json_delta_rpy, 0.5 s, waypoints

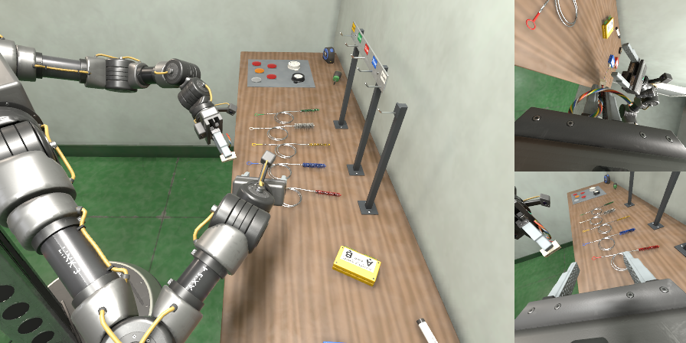R 509 -401 955, 69 57 -46, 65 -76 3, 80. L 493 -264 953, -14 -90 -41, -20 -38 90, 9. Camera 94 -852 1534, 48 56 -67, 77 -64 2

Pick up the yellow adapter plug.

{"right": {"position": {"x": 32.4, "y": -56.5, "z": -14.4}, "rotation": {"roll": 0.6, "pitch": 3.9, "yaw": -22.9}}, "left": {"position": {"x": 21.9, "y": 27.5, "z": 17.2}, "rotation": {"roll": 3.4, "pitch": 3.0, "yaw": 5.3}, "grip": 0.00}}
